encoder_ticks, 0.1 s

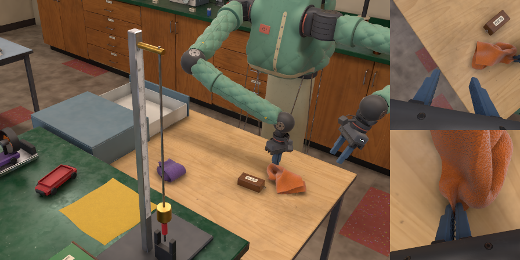R joints 77 -7 -107 86 73 -76 29, 591 338 15, 7 -3 -100, 93 -37 7, 4. L joints 91 87 -99 104 101 -61 -32, 691 621 240, 30 -30 -91, -70 -71 0, 50. Torso joints 755. Base. Camera 1967 1014 1065, -66 -55 -51, -64 76 2
2919,1971,835,3024,2879,1182,2378,4,3088,3039,925,3227,3196,1355,1680,50,755,0,0,2048

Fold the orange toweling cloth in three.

2917,1972,834,3022,2879,1183,2376,0,3089,3039,925,3227,3196,1355,1680,50,755,0,0,2048
